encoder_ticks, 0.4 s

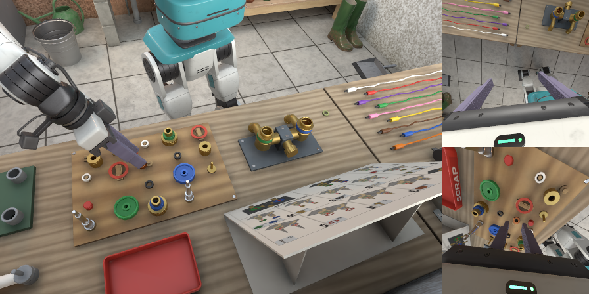R joints 116 90 -123 102 -71 69 -83, 412 -416 905, 18 36 -91, -98 4 -18, 35. L joints 144 50 -106 108 131 -104 59, 341 228 1179, 0 0 -100, 0 -100 0, 128. Torso joints 355. Base. Camera 771 -459 1429, -43 36 -83, 57 82 6
3370,3072,648,3206,1235,2835,1107,35,3689,2617,842,3281,3537,860,2716,128,355,0,0,2048

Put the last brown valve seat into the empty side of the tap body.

3363,3074,644,3202,1236,2827,1110,35,3689,2617,842,3281,3536,860,2716,128,355,0,0,2048
